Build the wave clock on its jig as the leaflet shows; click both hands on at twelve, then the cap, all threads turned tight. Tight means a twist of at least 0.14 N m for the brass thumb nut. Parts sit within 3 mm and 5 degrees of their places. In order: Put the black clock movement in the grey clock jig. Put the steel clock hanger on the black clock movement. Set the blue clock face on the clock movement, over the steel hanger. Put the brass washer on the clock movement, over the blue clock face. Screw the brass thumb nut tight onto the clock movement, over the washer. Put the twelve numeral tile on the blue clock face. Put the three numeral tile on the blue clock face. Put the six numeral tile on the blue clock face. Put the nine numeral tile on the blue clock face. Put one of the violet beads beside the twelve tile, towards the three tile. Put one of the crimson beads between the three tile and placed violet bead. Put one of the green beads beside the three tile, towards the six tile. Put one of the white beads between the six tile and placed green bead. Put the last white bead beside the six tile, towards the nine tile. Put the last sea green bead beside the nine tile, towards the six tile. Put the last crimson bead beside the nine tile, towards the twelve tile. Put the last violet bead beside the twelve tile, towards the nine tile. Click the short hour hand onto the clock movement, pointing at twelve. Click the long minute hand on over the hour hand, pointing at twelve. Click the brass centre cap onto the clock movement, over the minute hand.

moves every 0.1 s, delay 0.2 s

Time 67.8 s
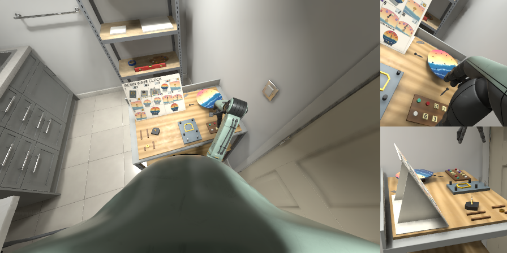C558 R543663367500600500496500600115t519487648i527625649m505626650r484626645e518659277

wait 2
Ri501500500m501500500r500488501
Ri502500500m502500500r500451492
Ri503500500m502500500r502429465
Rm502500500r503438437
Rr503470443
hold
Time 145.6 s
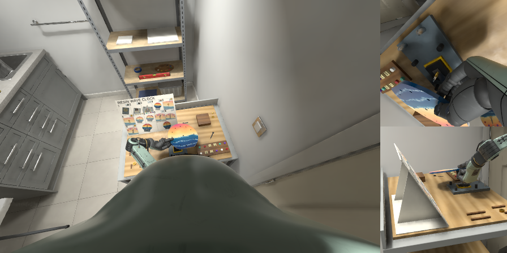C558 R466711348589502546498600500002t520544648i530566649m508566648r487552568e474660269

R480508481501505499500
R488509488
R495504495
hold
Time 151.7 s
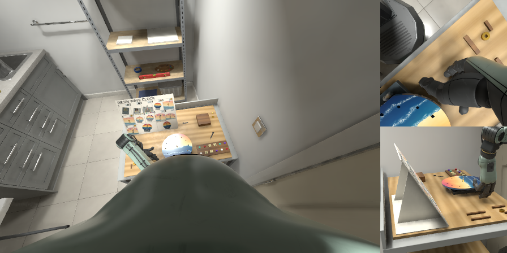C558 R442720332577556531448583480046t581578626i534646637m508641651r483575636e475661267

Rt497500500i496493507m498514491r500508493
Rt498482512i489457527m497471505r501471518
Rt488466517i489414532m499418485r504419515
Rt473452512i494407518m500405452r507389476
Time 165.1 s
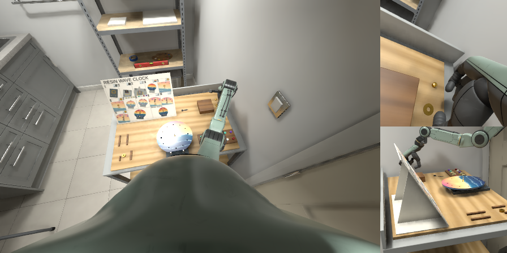C558 R556684419499600495519505598026t522524629i522587630m508553590r487548580e525636312

R499504499501500499500t500501500
R499504499501500499500t500502500i500499500
R499504499t501505499i501496499m500500499r500500499
R500504500t500501500i500499500m500499500r500501500
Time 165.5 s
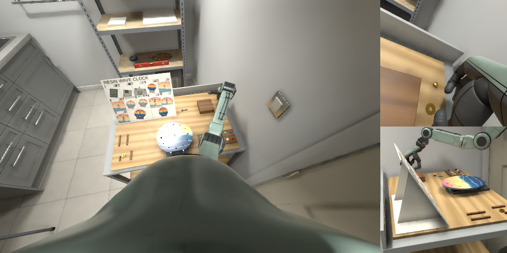C558 R555685419500600499521501598021t522527629i523583630m508553590r487548580e524639309

R500504500t500501500i500498500r500500499
R500503499501501500500i500502500m500500501r500500501
R499503499t500501500i500501500
R499502500
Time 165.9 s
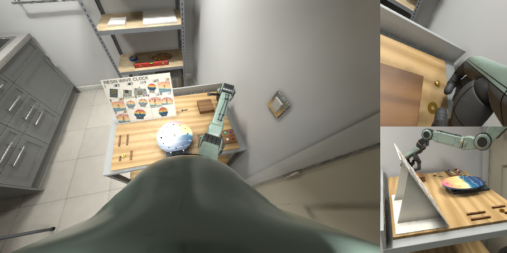C558 R555687419500600499521501598017t522530629i523581630m508552589r487549579e524640308

R499502500
R500502500
R500502499
R500501499
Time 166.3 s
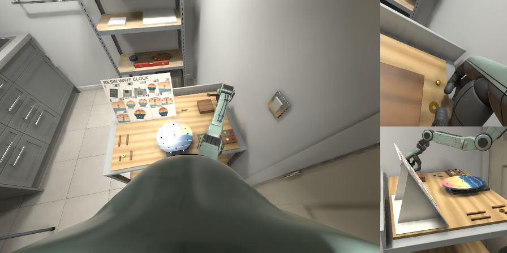C558 R555688419500600500522500598017t522531629i523582630m508553590r487548580e523640308

hold
hold
R500509500
R500517500
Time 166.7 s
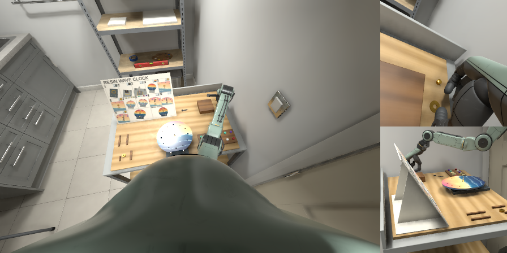C558 R555689418500600500522500598017t522531629i523582630m508553590r487548580e523641307

R500516500
R500512500501500500500
R500510500
R500508499
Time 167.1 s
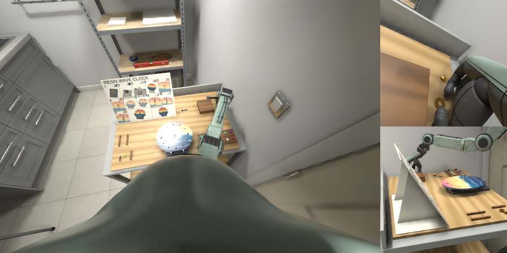C558 R555695418500600500522500598017t522531629i523582630m508553590r487548580e523641307

hold
hold
Rt500503500i500497501
Rt500505500i500496501
hold
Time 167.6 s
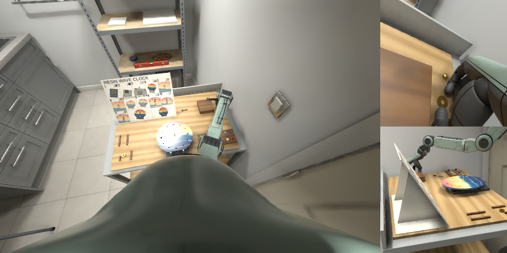C558 R555697419500600501522499598017t522531628i523582630m508553590r487548580e523641307

R499504499i501495500
hold
Rt500501500i501495500
Rt500501500
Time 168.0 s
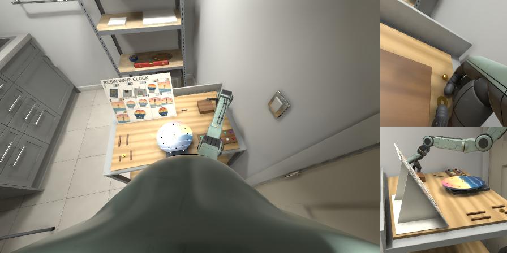C558 R555697419500600501522499597010t522536629i523579630m508553590r487548580e523641307

Rt500502500i500496500
Rt500502500i500496501
Rt500503500i500496501
Rt500498500i500501500
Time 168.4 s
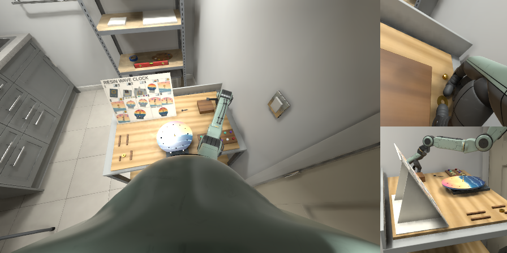C558 R555697419500600501522499597007t522537628i524575630m508553590r487548580e523641307

Rt500501499i500499499m500500499r500500499
Rt500503498i500497498m500499496r500500496
hold
Rm500500496r500500496
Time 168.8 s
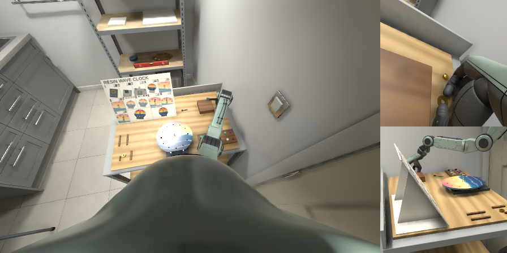C558 R555697419500600501522499597007t522537628i524575629m508553590r487548580e523641307

Rm500500496r500500497
Rm500500496r500500497
Rm500500496r500500497
Rm500500496r500501497
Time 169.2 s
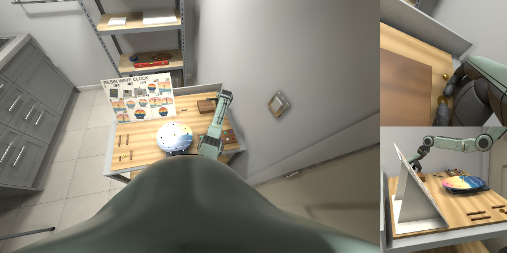C558 R555697419500600501522499597007t522537628i524575629m508552584r487548575e523641307

R500501499
R500497499m500500496r500501497
R500492499
R500487499m500501498r500501497
